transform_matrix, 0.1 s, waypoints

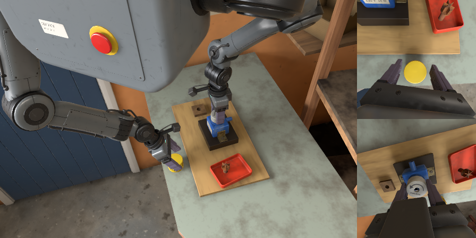R 356 -56 128, 0 0 -100, -78 -62 0, 50. L 168 30 52, 24 -41 -88, -87 -49 0, 73. Base. Camera -368 -335 998, 56 35 -75, 44 -89 -9
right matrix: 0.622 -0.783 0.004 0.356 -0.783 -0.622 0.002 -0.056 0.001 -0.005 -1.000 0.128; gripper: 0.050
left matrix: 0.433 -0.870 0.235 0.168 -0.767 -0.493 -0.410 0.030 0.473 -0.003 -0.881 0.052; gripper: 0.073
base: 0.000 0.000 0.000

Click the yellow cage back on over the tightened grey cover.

right matrix: 0.502 -0.865 0.000 0.356 -0.865 -0.502 -0.002 -0.057 0.002 0.001 -1.000 0.124; gripper: 0.039
left matrix: 0.440 -0.867 0.235 0.167 -0.762 -0.499 -0.413 0.030 0.475 0.003 -0.880 0.030
